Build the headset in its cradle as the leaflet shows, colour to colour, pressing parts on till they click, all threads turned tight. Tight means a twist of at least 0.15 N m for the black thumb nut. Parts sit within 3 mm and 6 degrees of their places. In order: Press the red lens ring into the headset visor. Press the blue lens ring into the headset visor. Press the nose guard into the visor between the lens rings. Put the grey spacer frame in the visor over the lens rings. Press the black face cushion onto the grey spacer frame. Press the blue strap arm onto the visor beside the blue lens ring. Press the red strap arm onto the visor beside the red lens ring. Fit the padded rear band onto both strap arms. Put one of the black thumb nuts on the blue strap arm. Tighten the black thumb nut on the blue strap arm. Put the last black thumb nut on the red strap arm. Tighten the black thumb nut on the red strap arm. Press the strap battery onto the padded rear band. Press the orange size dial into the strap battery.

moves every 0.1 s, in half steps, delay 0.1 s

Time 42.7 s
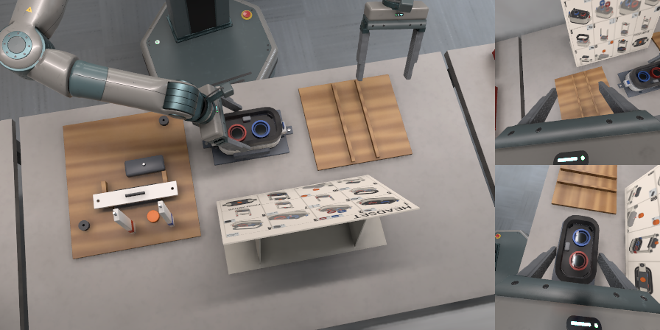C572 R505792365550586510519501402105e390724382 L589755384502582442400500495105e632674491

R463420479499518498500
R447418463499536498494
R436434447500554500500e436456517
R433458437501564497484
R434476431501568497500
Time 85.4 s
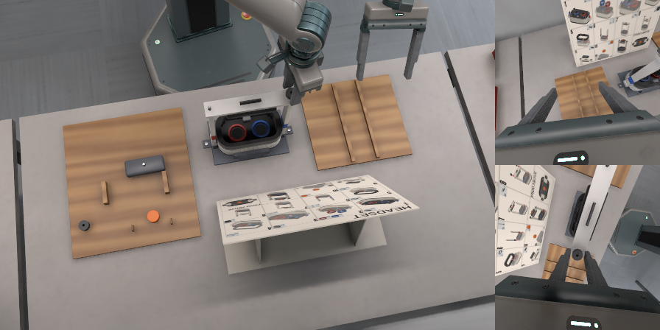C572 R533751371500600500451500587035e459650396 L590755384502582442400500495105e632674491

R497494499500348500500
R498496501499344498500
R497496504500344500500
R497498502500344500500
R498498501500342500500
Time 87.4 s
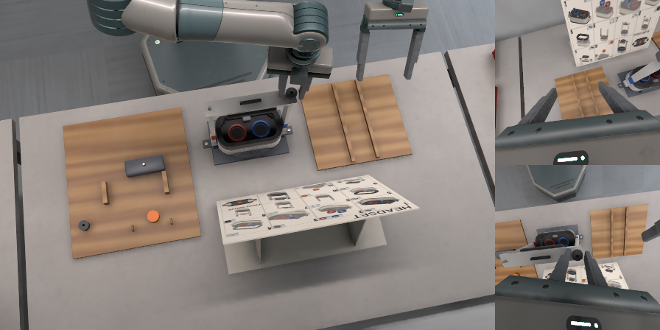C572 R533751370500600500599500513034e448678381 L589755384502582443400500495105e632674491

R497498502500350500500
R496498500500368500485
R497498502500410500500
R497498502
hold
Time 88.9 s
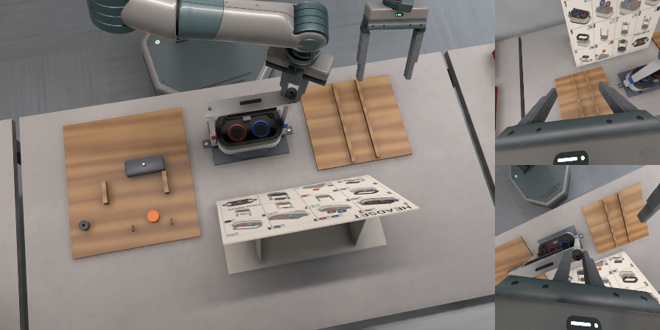C572 R533751370500600500584500446025e449675382 L589755384502582442400500495105e632674491

R497498502500650500500
R497498502500650500500
R497498502500652500500e511474512
R497498502500652500500
R497498502500652500500
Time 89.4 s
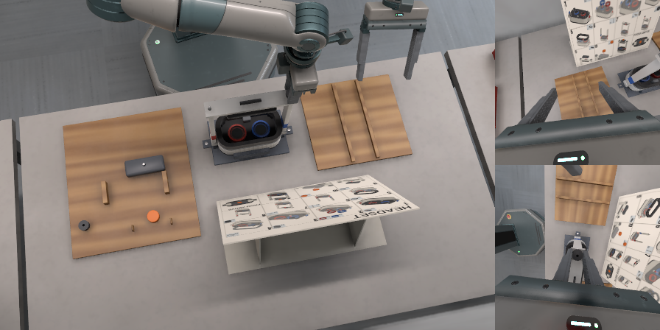C572 R533751370500600500493500400025e450669384 L589755384502582443400500495105e632674491

R498498501500652500500
R498498501500654500500e516470516
R498498501499656498500
R497498502499656498500
R497498502499658498500
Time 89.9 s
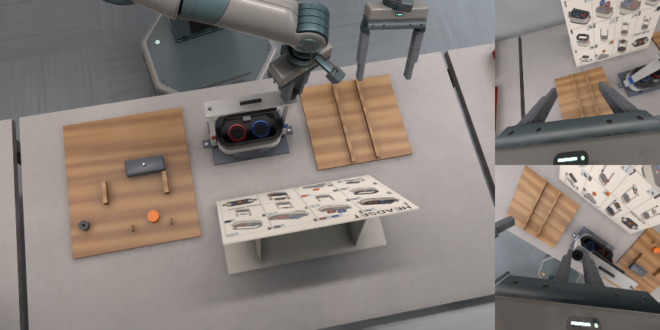C572 R533751370500600500404500471025e452662387 L589755384502582442400500495105e632674491

R498498501500658500500e520466523
R498498501500658500500
R498498501500658500500
R497498502499658498500
R497498502500658500500
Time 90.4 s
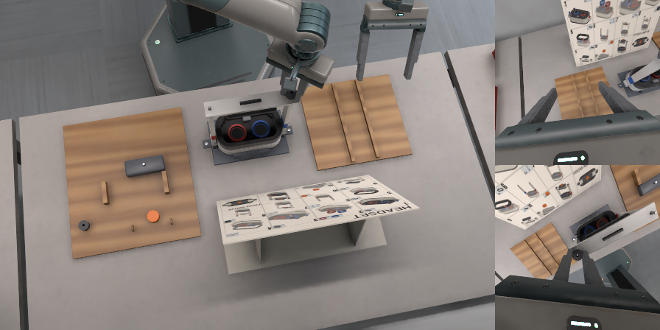C572 R533751370500600500424500565025e456654392 L589755384502582442400500495105e632674491

R498498501500626500500
R498498501500578500500
hold
hold
hold
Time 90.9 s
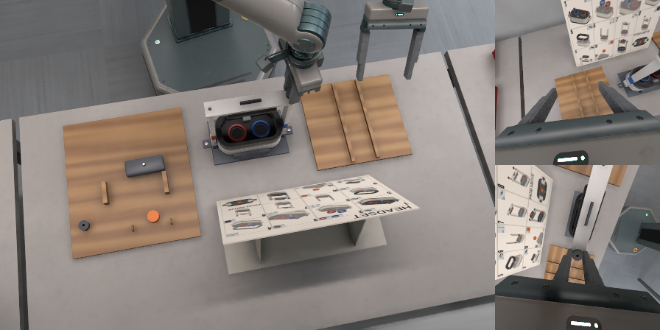C572 R533751370500600500471500596025e458650396 L589755384502582442400500495105e632674491

hold
R497498502500452500510
R497498502500402500509e488528479
R497498502500362500500
R496498500500348500500
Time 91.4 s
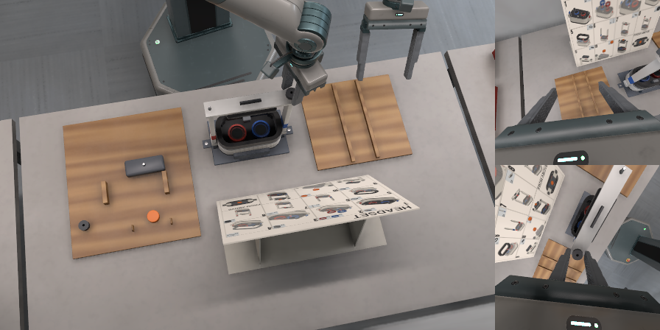C572 R533751371500600500427499568034e457653393 L590755384502582442400500495105e632674491

R498500501499344498500
R498498501499342498500
R498498501500342500500
R497498502500342500500e490542478
R497498502500342500500
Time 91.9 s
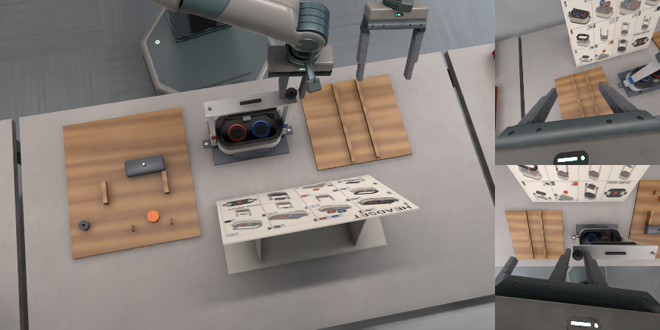C572 R533751370500600500407500464034e452662388 L589755384502582442400500495105e632674491

R497498502500344500500
R496498500500346500500
R497498499500348500500
R498500501500348500500
R498498501500348500500e500534488
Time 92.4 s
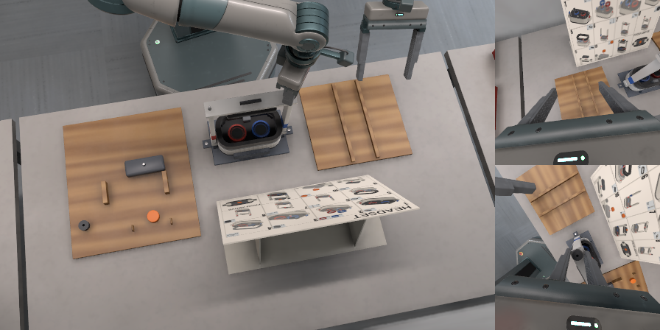C572 R533751370500600500479500402034e450669384 L589755384502582442400500495105e632674491

R497498502500350500500
R497498502500350500500
R497500502500350500500
R497498502500350500500
R498498501500350500500e503526494
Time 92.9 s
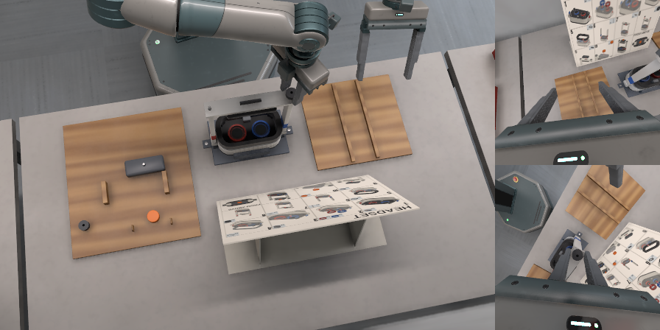C572 R533751370500600500575500434034e449675382 L589755384502582442400500495105e632674491

R497498502500350500500
R498498501500350500500
R497500502500350500500
R498498501500350500500
R497498502500350500500
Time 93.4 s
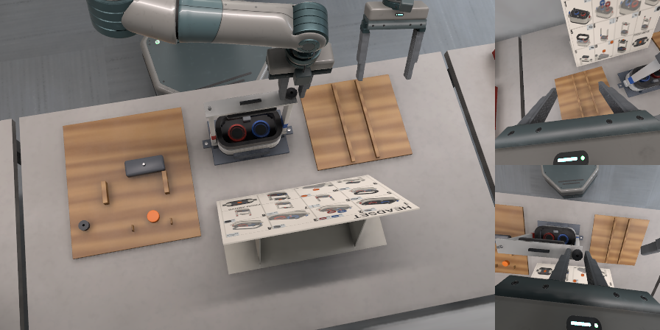C572 R533751370500600500594500534034e448680380 L589755384502582442400500495105e632674491

R497498502498366501485e503516498
R497498502498410501500
hold
hold
R498498501500514500494
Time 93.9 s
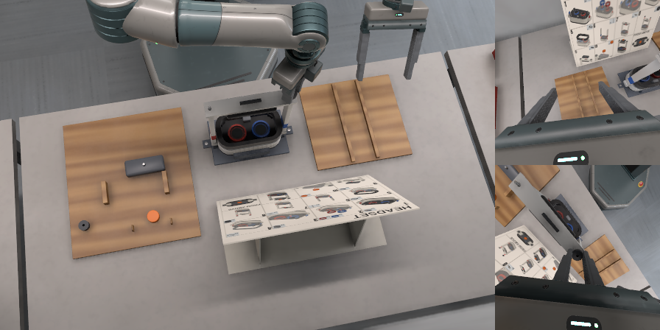C572 R533751370500600500558500581025e448682380 L589755384502582442400500495105e632674491

R498498501500560500500
R498498501500604500500
R497498502500634500500
R497498502500646500500e506480506
R497498502500650500500
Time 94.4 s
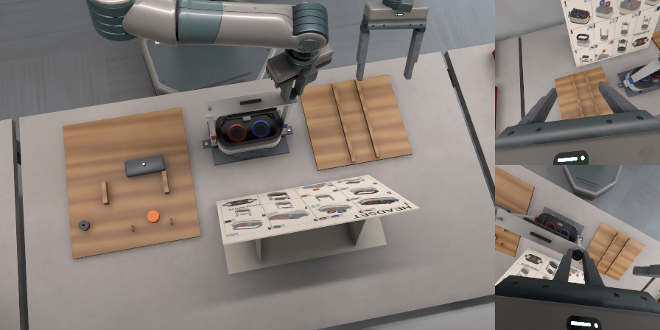C572 R533751370500600500596500528025e448680380 L589755384502582442400500495105e632674491

R497498502500650500500
R497498502500650500500
R498498501500650500500e509478509
R498498501500650500500
R498498501500650500500
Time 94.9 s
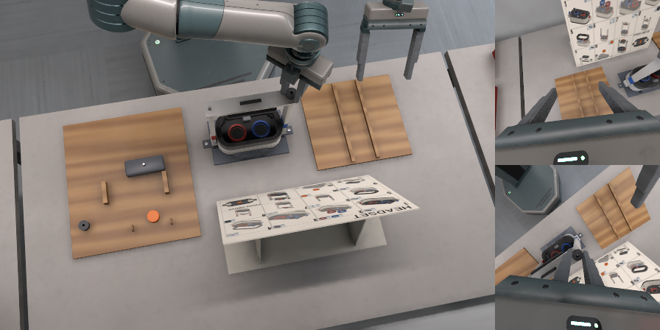C572 R533751370500600500571500429025e449674382 L589755384502582442400500495105e632674491

R497498502500650500500
R497498502500650500500e509474511
R497498502500652500500
R497498502500652500500
R498498501500652500500
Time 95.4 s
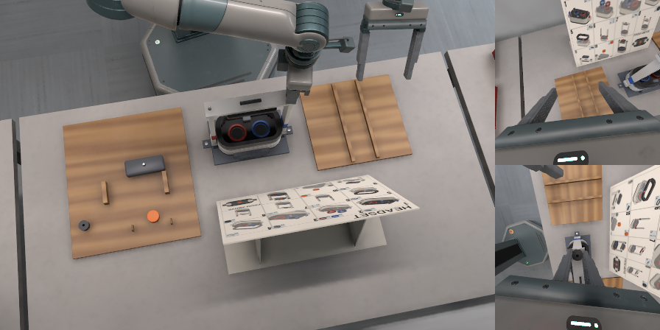C572 R533751370500600500472500404025e450669384 L589755384502582442400500495105e632674491

R498498501499654498500e513470515
R498498501499656498500
R497498502499658498500
R498498501499658498500
R498498501499658498500e520464523
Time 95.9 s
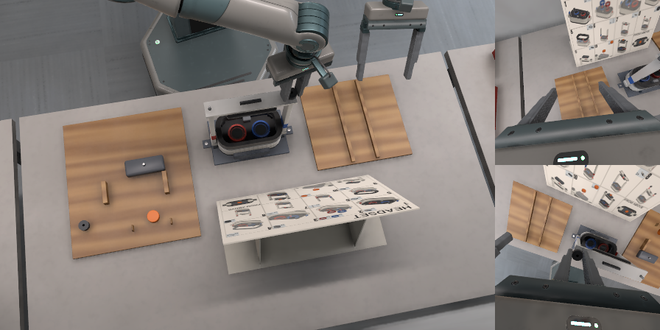C572 R533751370500600500402500482025e452662388 L589755384502582442400500495105e632674491

R498498501499658498500
R498498501500658500500
R498498501500658500500
R498498501500658500500
R497498502499626498500
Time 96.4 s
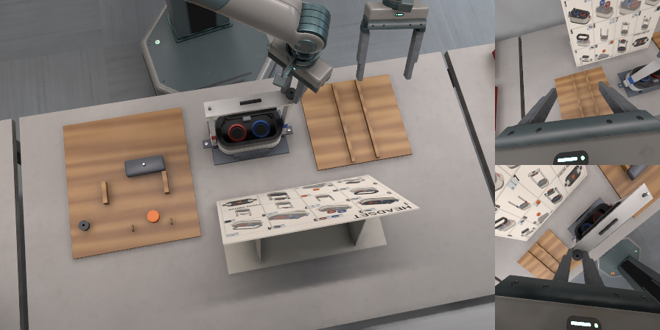C572 R533751370500600500441499581025e457653393 L589755384502582442400500495105e632674491

R497498502499578498500
hold
R498498501500512500500
hold
hold
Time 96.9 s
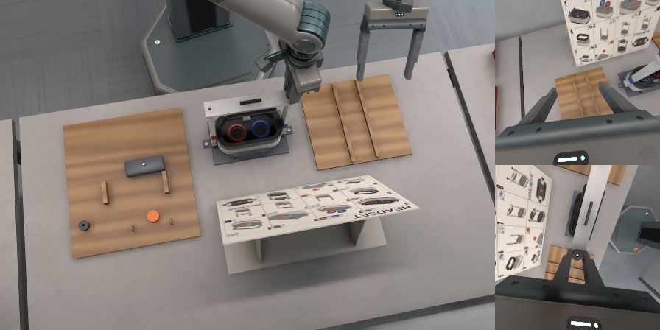C572 R533751370500600500471500596025e458651395 L589755384502582443400500495105e632674491

R497498502500450500510
R497498502500400500509
R497498502500362500500
R497498499499348498500e483542470
R497498499499344498500
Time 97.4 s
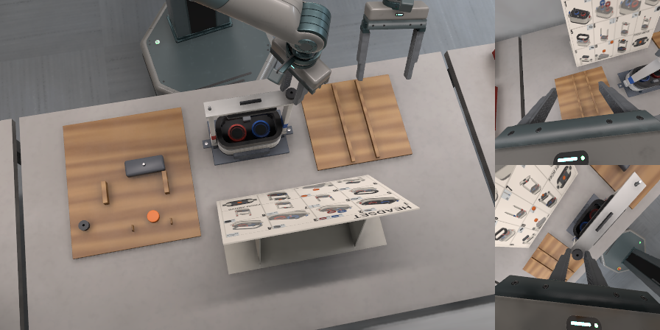C572 R533751370500600500414500550034e455656391 L589755384502582442400500495105e632674491

R497498502499342498500
R497498502500342500500
R497498502500342500500
R498500501500342500500
R498498501500344500500e495540482
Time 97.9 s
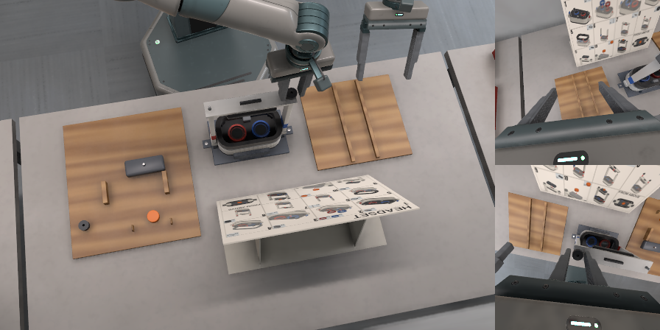C572 R533751371500600500412500453034e452664386 L589755384502582442400500495105e632674491

R496498500500346500500
R497498502500348500500
R497500502500348500500
R498500501500350500500
R498498501500350500500e500530491
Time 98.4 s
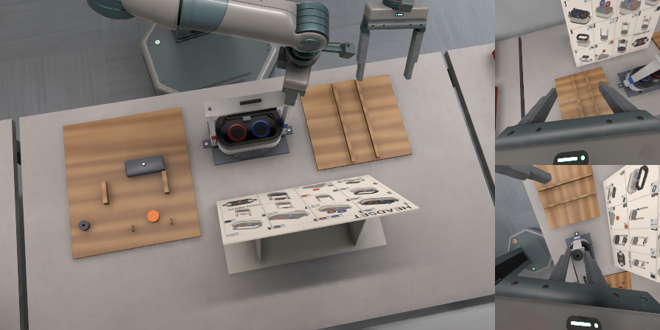C572 R533751370499600500500500400034e450671383 L589755384502582442400500495105e632674491

R498498501500350500500
R497498502500350500500
R497498502500350500500
R497498502500350500500
R497498502500350500500e503526494
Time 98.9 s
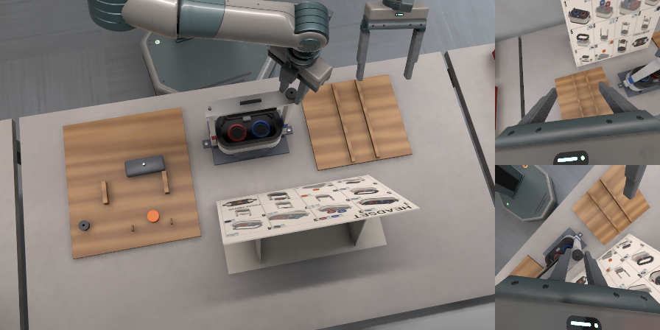C572 R533751370500600500587500451034e449677381 L589755384502582442400500495105e632674491

R497498502500350500500
R497498502500350500500
R498498501500348500500
R498498501500348500500
R498500501500366500485e508518498
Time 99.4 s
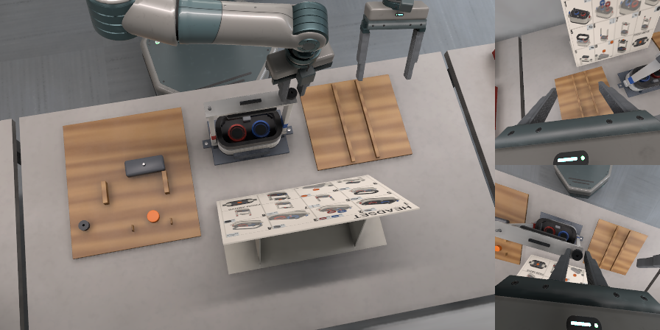C572 R533751370500600500585500553034e448681380 L589755384502582442400500495105e632674491

R497498502500412500500
R497498502498456501500
hold
R498498501498512501493
R498498501500560500504
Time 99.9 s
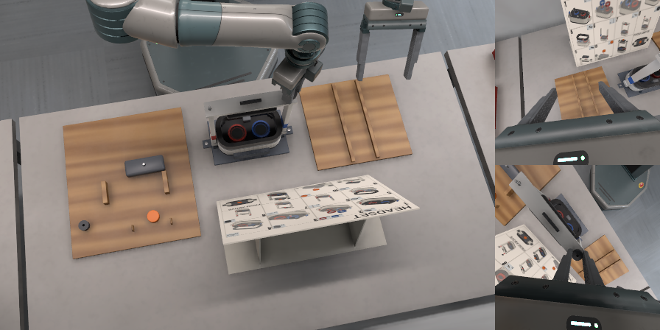C572 R533751370500600500562500579025e448682380 L589755384502582442400500495105e632674491

R497498502500604500500
R497498502500634500500
R497498502500646500500e507482505
R498498501500650500500
R497498502500650500500
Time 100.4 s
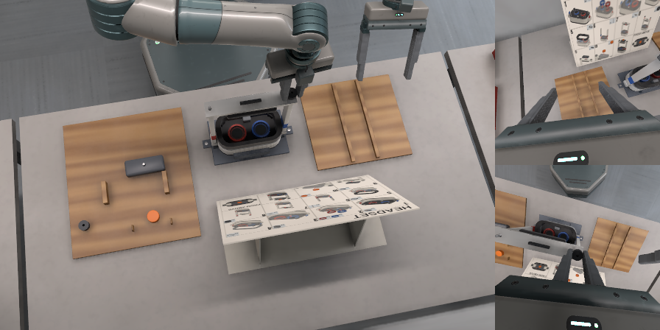C572 R533751370500600500600500507025e448679381 L589755384502582442400500495105e632674491

R497498502500650500500
R497498502500650500500e509478509
R498498501500650500500
R498498501500650500500
R498498501500650500500
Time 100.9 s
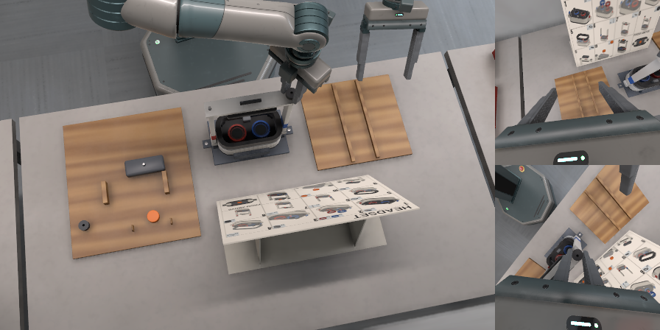C572 R533751370500600500545500411025e449674382 L589755384502582442400500495105e632674491

R497498502500652500500e510476510
R497498502500652500500
R497498502499652498500
R498498501499652498500
R498498501499654498500e513470515
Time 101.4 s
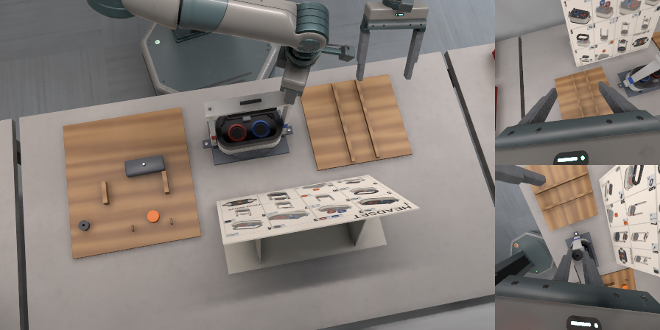C572 R533751370500600500452500412025e450668384 L589755384502582442400500495105e632674491

R498498501499656498500
R498498501499656498500
R498498501499658498500
R498498501499658498500e519464521
R498498501499658498500
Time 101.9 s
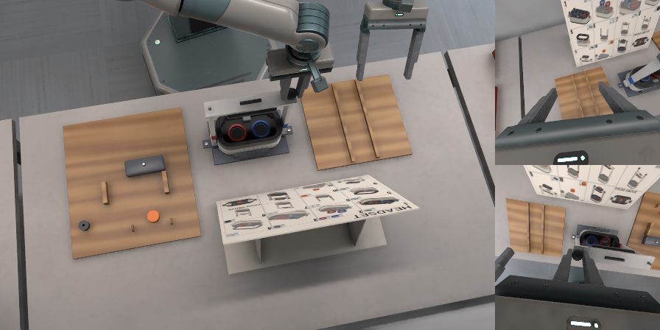C572 R533751370500600500401500515025e453661388 L589755384502582442400500495105e632674491

R497498502499658498500
R497498502499658498500
R498498501499658498500
R498498501500626500500
R498498501500578500500
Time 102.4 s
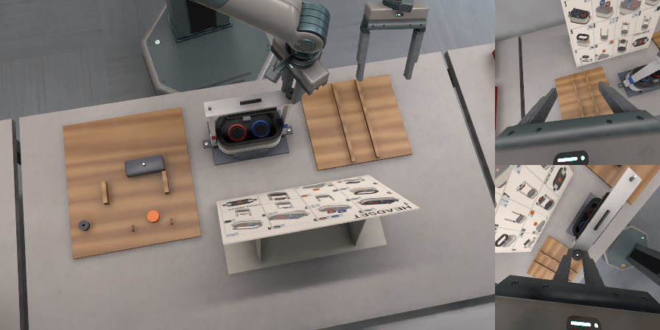C572 R533751370500600500463500593025e457653394 L589755384502582442400500495105e632674491

hold
hold
hold
hold
R497498502500452500510
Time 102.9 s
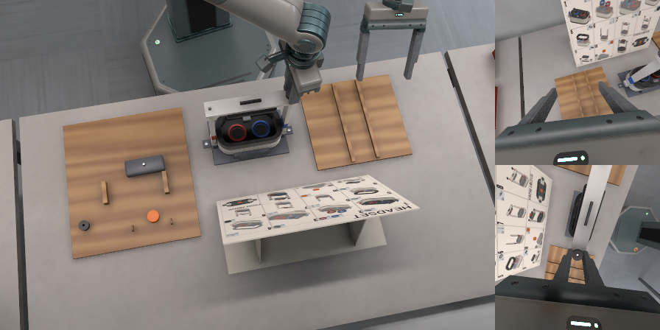C572 R533751370500600500471500596025e458652395 L589755384502582442400500495105e632674491

R497498502500402500509
R497498502500362500500e483538473
R497498499499348498500
R496498500499344498500
R497498502500342500500
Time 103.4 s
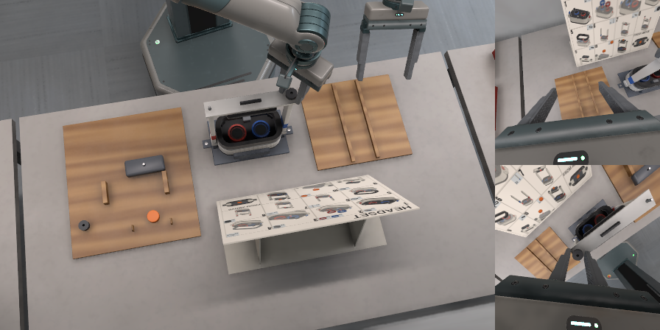C572 R533751370500600500408500540034e454658390 L589755384502582442400500495105e632674491

R497498502500342500500
R498498501500342500500
R498498501500342500500e492542482
R498500501500344500500
R498498501500346500500
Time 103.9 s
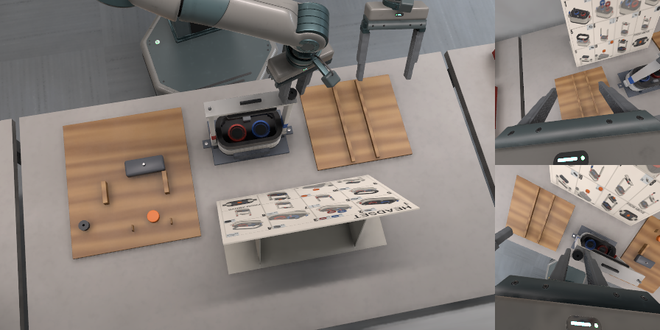C572 R533751370500600500424500435034e451666385 L589755384502582442400500495105e632674491

R497500502500348500500
R497498502500348500500e498534488
R497498502500350500500
R497498502500350500500
R498498501500350500500
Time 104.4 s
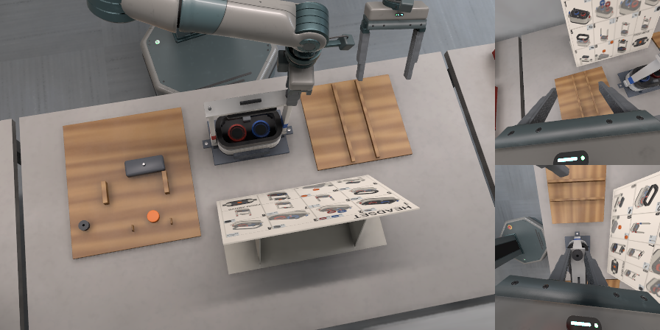C572 R533751371500600500521500402034e449672383 L589755384502582442400500495105e632674491

R498498501500350500500
R498498501500350500500e503526494
R497498502500350500500
R497498502500350500500
R497500502500348500500
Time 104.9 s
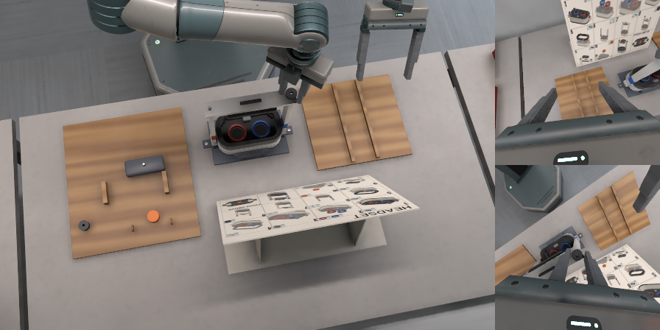C572 R533751370500600500598500481034e448678381 L589755384502582442400500495105e632674491

R497500502501350502500
R498498501500350500500
R498498501500350500500e503516498
R497498502500366500484
R496496500498410501500
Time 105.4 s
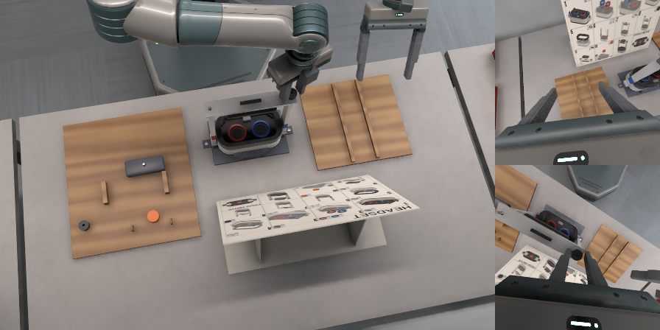C572 R533751370500600500567500574026e448682380 L589755384502582442400500495105e632674491

R497498502
hold
R497498502500514500500
R497498502500560500504
R497498502500604500500
